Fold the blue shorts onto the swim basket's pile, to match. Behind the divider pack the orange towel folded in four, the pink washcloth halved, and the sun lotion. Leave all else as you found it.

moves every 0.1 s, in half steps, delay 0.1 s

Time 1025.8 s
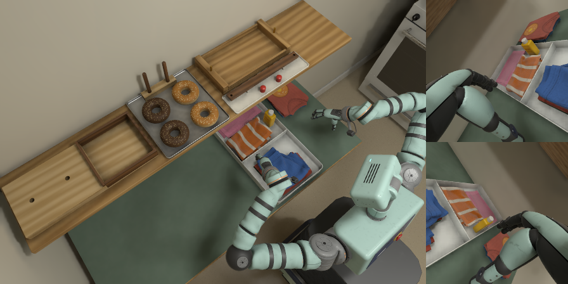C564 R620803421492599506418490556081t512489603i518589604m503590605e716768421 L551803368497599510527511404081t512510603i518412605m503410606e522788282

hold
hold
hold
hold
hold
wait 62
done
